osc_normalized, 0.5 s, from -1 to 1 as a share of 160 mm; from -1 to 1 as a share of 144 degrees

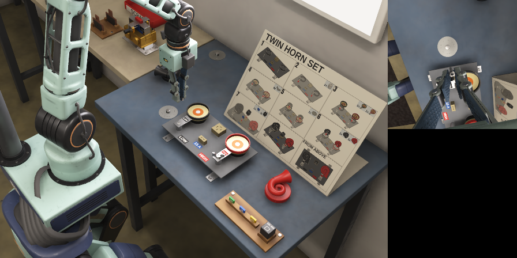R 408 38 113, -1 0 -100, 100 6 -1, 12. Base. Camera -252 -791 1056, 46 52 -72, 76 -65 1

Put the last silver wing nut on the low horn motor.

[-0.191, -0.218, -0.033, 0.005, 0.000, 0.310, 1.00, 0.000, 0.000, 0.000]
